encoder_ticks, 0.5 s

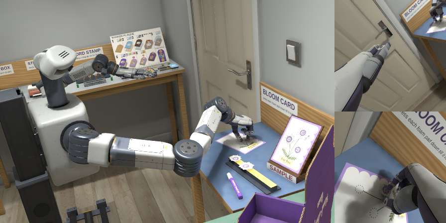R joints 74 33 -68 79 40 -69 52, 735 -193 22, 13 -2 -99, 99 -10 14, 8, tips 15 32 124, 15 65 126, 6 44 74, -10 40 66, -22 39 60. L joints 139 90 -116 128 89 -53 18, 477 301 194, 31 -14 -94, -85 40 -34, 29, tips 55 -104 74, 27 -143 97, 4 -153 102, -17 -145 97, -40 -123 85. Torso joints 552. Base. Camera -103 -1329 757, 37 85 -38, 88 -45 -13
2884,2420,1269,2944,2500,1258,2635,8,15,32,124,15,65,126,6,44,74,-10,40,66,-22,39,60,3624,3070,727,3499,3057,1451,2249,29,55,-104,74,27,-143,97,4,-153,102,-17,-145,97,-40,-123,85,552,0,0,2048

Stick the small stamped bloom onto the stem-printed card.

2871,2439,1247,2973,2429,1311,2690,7,15,32,124,15,63,125,6,44,74,-10,41,65,-21,39,60,3624,3070,726,3499,3056,1451,2250,29,55,-105,74,27,-143,97,4,-154,102,-18,-144,97,-40,-123,85,552,0,0,2048
